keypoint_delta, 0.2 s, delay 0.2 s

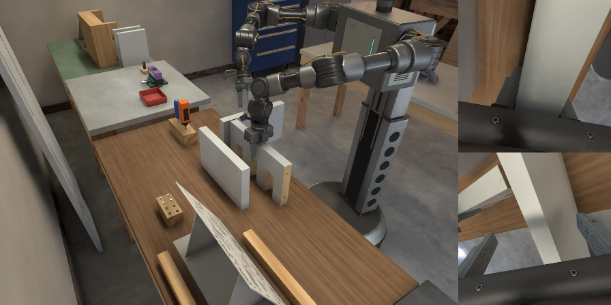R 66 704 1334, 5 89 -45, -33 44 84, 109. L 112 797 1094, 0 100 0, 86 0 51, 35. Base. Camera 937, -1 59 81, 100 1 0

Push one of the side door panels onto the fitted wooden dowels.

R466528538473385447511480391 L500499500470500483529500518 B500500500
